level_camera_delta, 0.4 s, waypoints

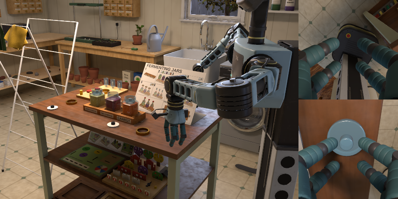R 297 652 1738, 0 100 0, 56 0 83, 25, tips 19 -21 130, 19 21 130, -19 21 130, -19 -21 130. L 98 527 1008, 1 100 0, -26 0 97, 22, tips 18 19 131, 19 -19 131, -19 -18 131, -19 19 131. Base. Camera 678, 0 34 94, 100 -1 0

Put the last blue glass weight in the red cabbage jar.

R500501499501500501489t500506501i500495501m500494501r500506501 L500500500500500500501t500500500i500499500m500500500r500500500 B500500500
